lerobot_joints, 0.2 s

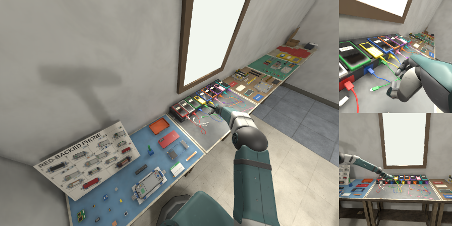R joints -39 66 60 12 32, 645 510 98, -8 34 -94, 97 24 1, 10, tips 18 29 106, 18 65 107, 6 44 74. Torso joints 698. Base. Head 52 50. Camera -13 234 825, 40 51 -77, 79 -62 0
{"j1.pos": -38.8, "j2.pos": 66.2, "j3.pos": 59.6, "j4.pos": 12.1, "j5.pos": 31.7, "grip.pos": 10, "thumb_x.pos": 17.5, "thumb_y.pos": 29.3, "thumb_z.pos": 106.0, "index_x.pos": 17.6, "index_y.pos": 64.9, "index_z.pos": 107.2, "middle_x.pos": 6.2, "middle_y.pos": 43.7, "middle_z.pos": 74.0, "t1.pos": 697.9, "forward.pos": 0.0, "left.pos": 0.0, "turn_left.pos": 0.0, "pan.pos": 52.0, "tilt.pos": 50.0}

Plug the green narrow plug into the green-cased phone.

{"j1.pos": -39.2, "j2.pos": 68.3, "j3.pos": 54.9, "j4.pos": 17.0, "j5.pos": 22.9, "grip.pos": 6, "thumb_x.pos": 17.5, "thumb_y.pos": 34.3, "thumb_z.pos": 105.0, "index_x.pos": 17.6, "index_y.pos": 60.9, "index_z.pos": 106.3, "middle_x.pos": 6.2, "middle_y.pos": 43.7, "middle_z.pos": 73.0, "t1.pos": 697.9, "forward.pos": 0.0, "left.pos": 0.0, "turn_left.pos": 0.0, "pan.pos": 52.0, "tilt.pos": 50.0}
